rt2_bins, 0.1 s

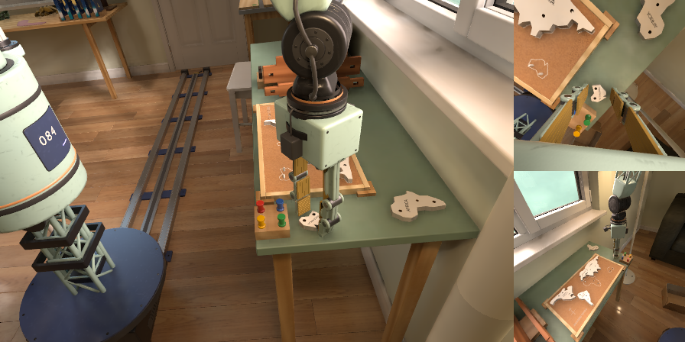R 740 -232 28, 0 0 -100, 52 -85 0, 58. Camera 660 -680 504, -4 78 -62, 99 -3 -10

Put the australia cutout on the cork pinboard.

0 128 128 128 128 128 128 229
